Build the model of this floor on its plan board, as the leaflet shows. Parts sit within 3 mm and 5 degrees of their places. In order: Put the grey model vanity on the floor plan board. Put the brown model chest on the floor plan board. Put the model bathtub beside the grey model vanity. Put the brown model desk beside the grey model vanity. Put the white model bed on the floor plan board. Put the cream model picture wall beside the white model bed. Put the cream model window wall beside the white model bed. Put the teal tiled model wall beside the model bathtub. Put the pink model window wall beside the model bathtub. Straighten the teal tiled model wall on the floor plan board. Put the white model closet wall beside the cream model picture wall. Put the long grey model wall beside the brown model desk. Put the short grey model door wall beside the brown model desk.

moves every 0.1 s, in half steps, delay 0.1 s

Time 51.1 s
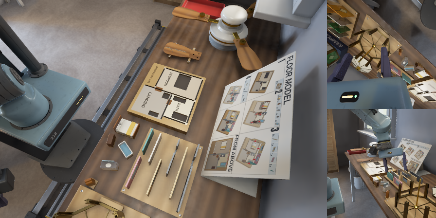C560 R409613254488593466456525586072e372521326

hold
B500505500
B500516500
B500531500
B500544500
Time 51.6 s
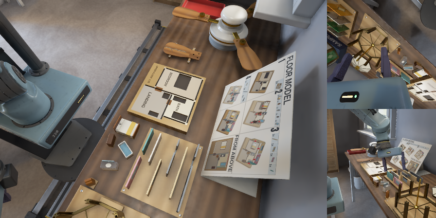C560 R410613258488593467456525586072e373521329

B500552501
B500553501
B500548500
B500539500
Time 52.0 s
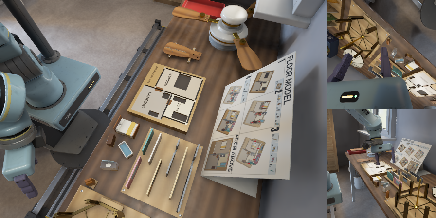C560 R419613281488593466455525586072e383521353

B500524500
B500509500
hold
hold
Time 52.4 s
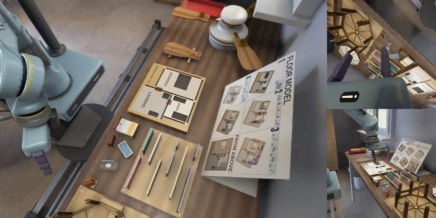C560 R422613287488593466455525586072e385521359

hold
hold
R502502499500500500460
R506510499500496500460
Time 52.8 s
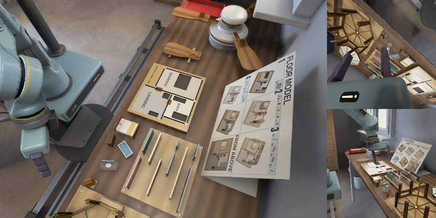C560 R421613287488593466456525586072e385521359

R513518499501490502462
R514522498500480504500
R516520497500472504500
R514518496500466504500
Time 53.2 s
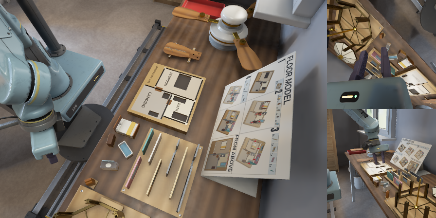C560 R425617287490593465444524579031e387522356

R514518496500464504500
R512518497499462507500
R512516497499462507500
R512516497498462505500
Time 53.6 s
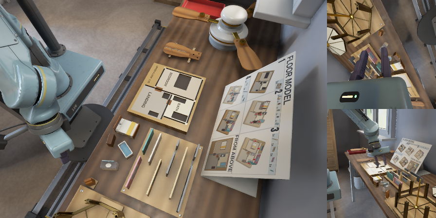C560 R427620286495593463425521563031e388522355

R513516499498462505500
R514516498498462505500
R514516496498462505500
R512516497495462504500
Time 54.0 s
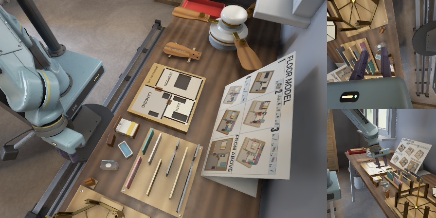C560 R430624285502592461410518539031e389523353

R513516499495462504500
R513516499495462504500
R514518498495464504500
R514516498495462504500
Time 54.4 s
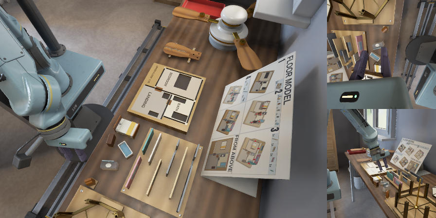C560 R433627285510591460402516511031e389523350

R513516499495462504500
R511516500495462502500
R513518499496462502500
R514516498496462502500
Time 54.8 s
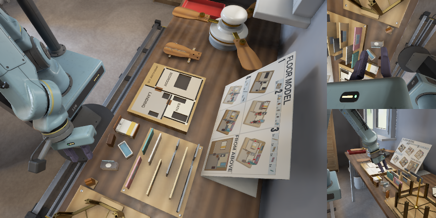C560 R436631285520590461403513478031e389525346

R514516498495462502500
R513516501494464501500
R513518499494464501500
R513518499494462501500
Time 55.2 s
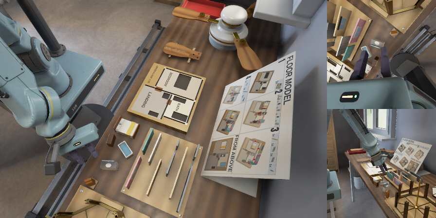C560 R438635284529589464411510455031e388526341

R513516501494462501500
R513516499496462500500
R513516501495462498500
R513518499495462498500
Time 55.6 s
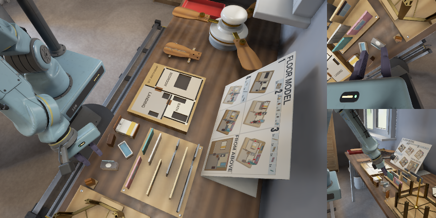C560 R441638284538587469428508431031e384529333

R514518502495462498500
R513518499495462498500
R513516501495462498500
R513518501495462498500e443544431
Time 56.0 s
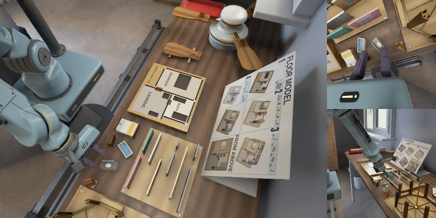C560 R445642284548585479454504411031e374535320

R512518501495462498500e430560422
R512518501496462495500e424572418
R513518501496464495500e431578424
R512516501498472496500e451568441
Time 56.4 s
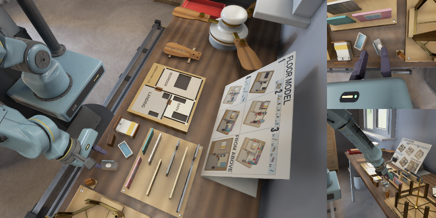C560 R447646284555583490481501402031e359550303

R511518504499480498500e460566450
R510516502499484498500e450588442
R509516496498488496500e446604439
R507522497499492498500e476568461
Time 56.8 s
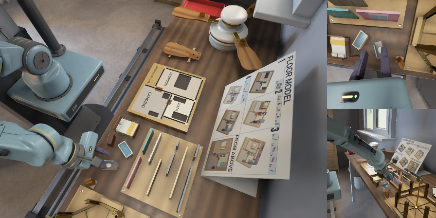C560 R449649284557582497493500400031e348568291

R509522500e509516487
R504514500500498500500e515494500
Re505494502
R500500500
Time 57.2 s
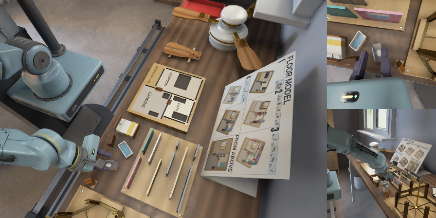C560 R450652284557582498496500400031e350570290

hold
R500504500
R498516501
R499530503
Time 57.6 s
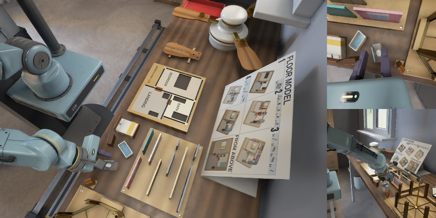C560 R450654284557582498496500400031e350570289

R500544504501500502500e513522485
R500546504
R497540503
R498530505
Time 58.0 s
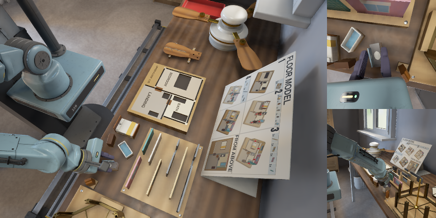C560 R450662285557582498496501400031e353574287

R500522504
R499514503
hold
hold
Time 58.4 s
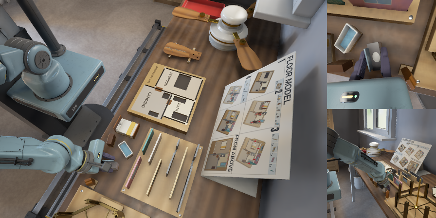C560 R450666286557582498496501400031e354577285

R500498500500500500486
hold
R500500500
hold
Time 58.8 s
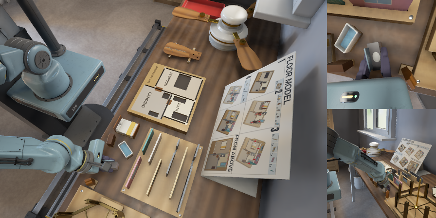C560 R450666286557582498496501400022e354577285

R500500500
R500488500500500500493
R501474502500500500504e498480510
R508458507e500470515
R516446517e507460521
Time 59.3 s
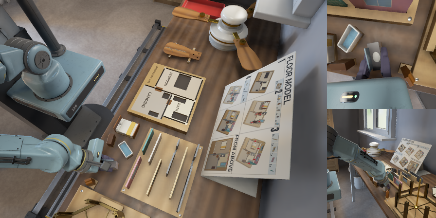C560 R450662286557582498496501400022e353573287

R534442537500502500500e528454523
R552444558500506500500e551454521
R567458571500510500500e568462515
R569470576500512500500e578478509
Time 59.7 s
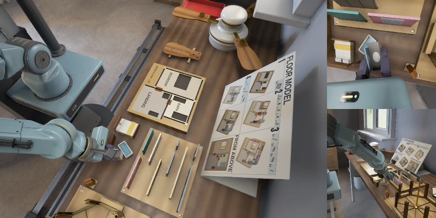C560 R459650295556582496493501400022e363564291

R573480579500512500500e586490505
R573486579499512498500e592498505
R573488579499512498500e598500508
R574488581500514500500e601498516
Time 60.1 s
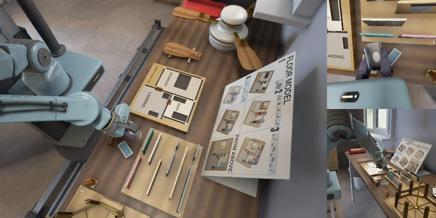C560 R475646312556582491483501401022e383562292

R573488579500514500500e604498526
R573488579500512500500e603498533
R574488581500512500500e604498541
R573492579500512500500e602502546
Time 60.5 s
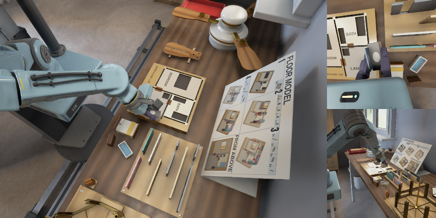C560 R491644330555583486474501403022e406562299

R573498579499512498500e602508551
R570508578499512498500e599516554
R565524572500508500500e592526548
R553538559500504500500e579536539
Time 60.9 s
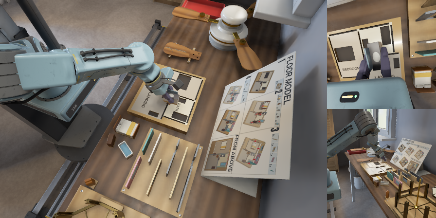C560 R507645347553582481465501406022e428565310

R532544536e556536523
R515544519e535532509
R504534505e520524500
R501528502e512520497
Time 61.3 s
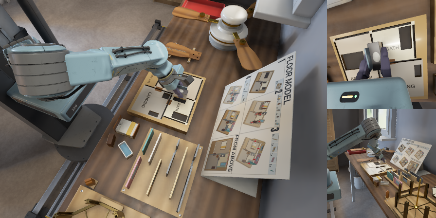C560 R513654353553582480464501407022e437572313

R499516498
hold
hold
hold
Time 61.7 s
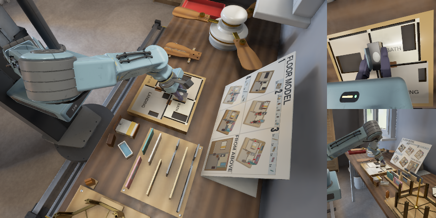C560 R513657353553582480464501407022e437574312

hold
R500500500500502500500
R498502501
R496504502
R496508502
R498510501
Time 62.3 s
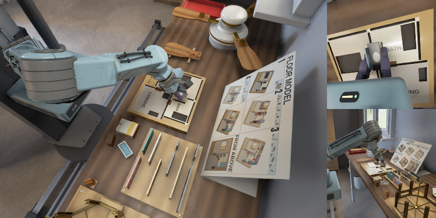C560 R513657353553582480463501407022e438574312

R500512500
R500512500
R500510500
R500510500
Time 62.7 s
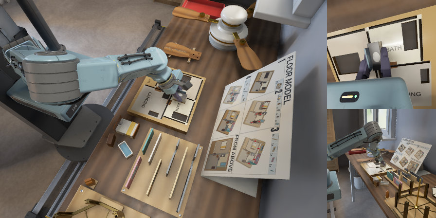C560 R513660354553582480463501407022e439575312

hold
hold
R500500500
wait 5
R500500500500500500510
R499500498500500500506
hold
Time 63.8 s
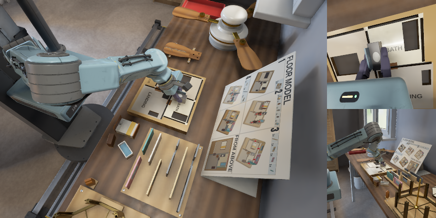C560 R513661354553582480463501407022e439576312

R500500500
hold
hold
R499500498
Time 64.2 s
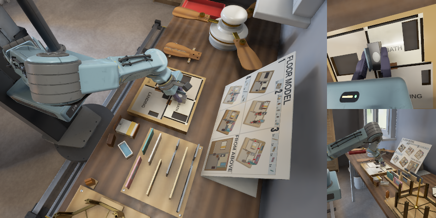C560 R513661353553582480463501407028e439576312

R498500496
R498492496
R499480498
R500460500
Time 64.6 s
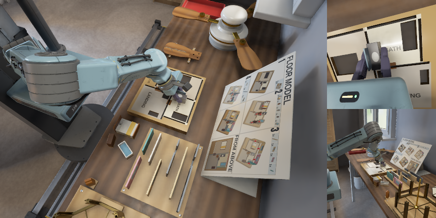C560 R512659353553582480463501407028e438575312

R500442500e476464504
R499422498e468454506
R499408498e460444509
R483408488e447442504
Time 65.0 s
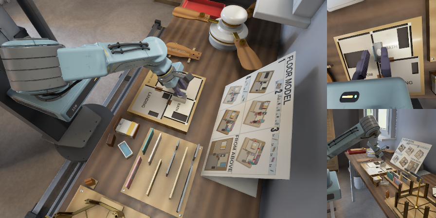C560 R512645353553582480463501407028e433567313

R458420471e427446489
R437442454501498502521
R425464446501494502500
R417480439501490502500e396476459
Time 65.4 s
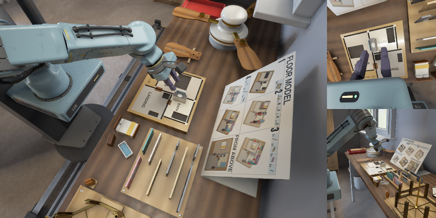C560 R500629344553583481465501406041e412553310

R415490437501490502500e395488457
R417498437501492502500e393494463
R417500438501492502500e392498470
R415500437501490502500e389502473
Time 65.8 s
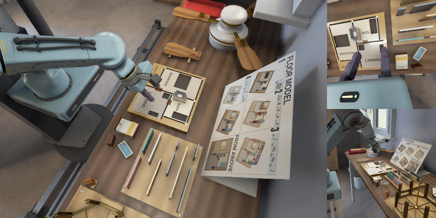C560 R484628332553583485471501404049e395552304

R416500439501490502500e387506478
R415504437502490504500e387512483
R416512439502492504500e392520485
R419526442499492503500e401530485
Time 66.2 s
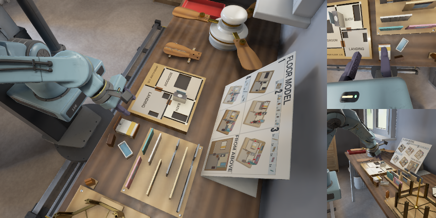C560 R463628318553584490479501402049e364554298

R425544446499490503500
R437562452501492502500
R450580463
R465586476500498500500e484556465
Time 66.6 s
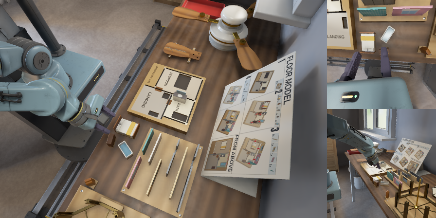C560 R449641308553584493485501401049e350563294

R482580489e497562460
R491566495e506556464
R497548499e511542475
R500526500
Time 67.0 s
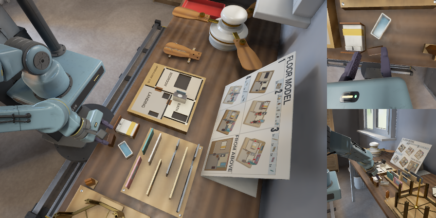C560 R446656306553584493485501401049e350575287

R500510500
hold
hold
R500510500
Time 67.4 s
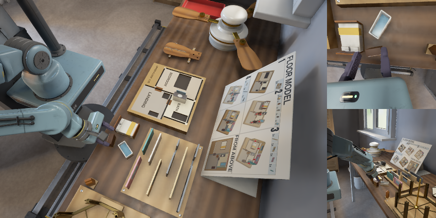C560 R446657306553584493485501401049e350576286

R501520502500498500500
R501526502
R502526504
R500522504
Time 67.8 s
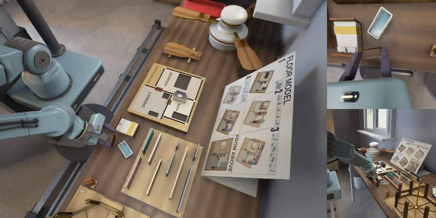C560 R446661306553584493486501401049e351579284

R501514502
R501506502
R501502502
hold
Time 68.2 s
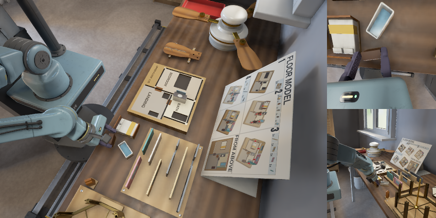C560 R446664307553584493486501401049e352583283

hold
R500500500500500500486
hold
hold
hold
